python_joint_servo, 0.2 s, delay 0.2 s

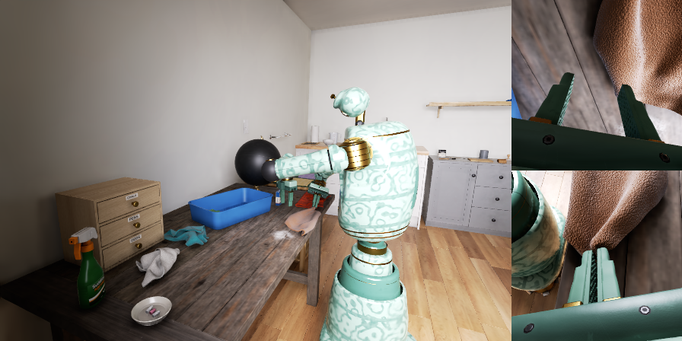R joints 31 76 -60 127 107 -45 -74, 313 -192 43, 2 70 -71, 92 28 29, 4. L joints 86 11 -91 99 110 -107 1, 420 -16 98, -1 -1 -100, -85 52 0, 50. Torso joints 278. Base. Camera -21 1308 539, 41 -89 -19, -91 -42 0
right.servo_j([0.534, 1.319, -1.041, 2.217, 1.861, -0.780, -1.288])
right.gripper.move(0.004)
left.servo_j([1.499, 0.192, -1.584, 1.729, 1.926, -1.867, 0.014])
left.gripper.move(0.050)
torso.move(0.278)
base.move(0.000, 0.000, 0.000)

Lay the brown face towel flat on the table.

left.servo_j([1.472, 0.183, -1.614, 1.717, 1.904, -1.834, 0.116])
